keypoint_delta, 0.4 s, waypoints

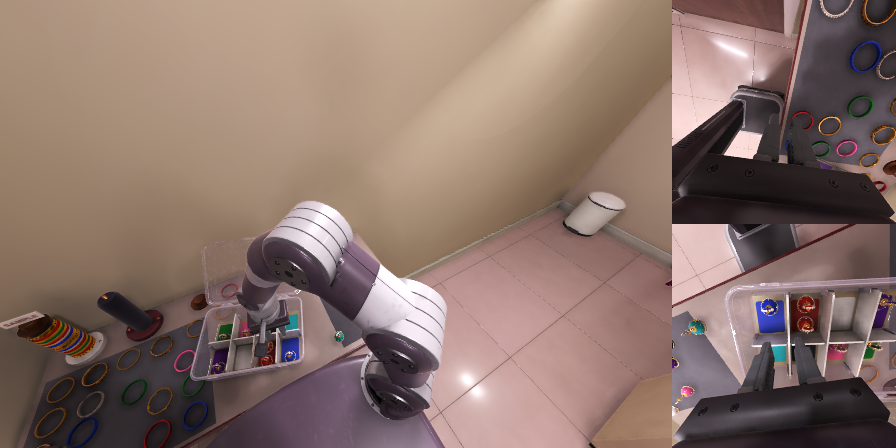R -169 662 244, 0 100 0, -96 0 -29, 30. L -462 626 -42, 1 100 0, -44 1 90, 16. Base. Camera 1615, 0 70 72, 100 0 0

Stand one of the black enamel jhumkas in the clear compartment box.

R626498538504497514528500474 L500500500500500500500500500 B500500500
